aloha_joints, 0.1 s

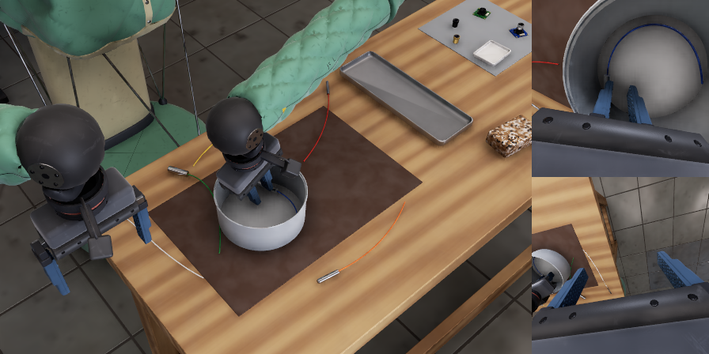R joints 104 57 -92 97 98 -98 40, 798 -388 228, 0 0 -100, 0 -100 0, 110. L joints 92 18 -98 99 90 -96 91, 708 -64 24, -4 24 -97, 16 -96 -24, 24. Torso joints 462. Camera 1296 -510 922, -51 40 -76, 63 77 -2
[1.601, 0.310, -1.712, 1.733, 1.572, -1.676, 1.586, 0.22, 1.811, 0.995, -1.606, 1.689, 1.714, -1.715, 0.703, 1.00, 0.462]

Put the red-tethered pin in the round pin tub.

[1.608, 0.310, -1.705, 1.735, 1.581, -1.684, 1.586, 0.22, 1.811, 0.995, -1.605, 1.690, 1.714, -1.715, 0.703, 1.00, 0.462]
